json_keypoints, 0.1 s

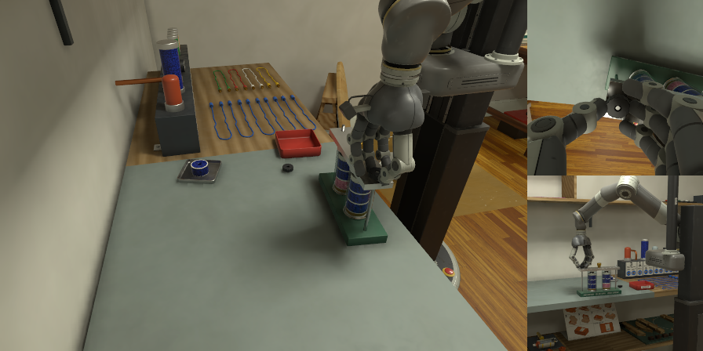R 438 426 188, 0 0 -100, 4 -100 0, 26, tips 0 -22 174, 30 17 176, 0 27 178, -30 17 176. Base. Camera 781 907 548, -19 -81 -56, -97 23 -1
{"arm": {"points": [438.8, 426.1, 308.4, 437.4, 448.7, 188.3, 439.4, 402.6, 188.5], "thumb": [0.0, -22.1, 174.1], "index": [30.3, 17.4, 175.7], "middle": [0.0, 27.3, 178.2], "ring": [-30.3, 17.2, 175.8]}, "base": [0.0, 0.0, 0.000]}

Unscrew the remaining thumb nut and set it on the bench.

{"arm": {"points": [438.4, 424.4, 309.2, 430.8, 437.9, 189.2, 446.3, 410.8, 189.2], "thumb": [0.0, -11.5, 170.9], "index": [30.3, 17.0, 175.7], "middle": [0.0, 15.0, 175.0], "ring": [-30.3, 16.9, 175.8]}}
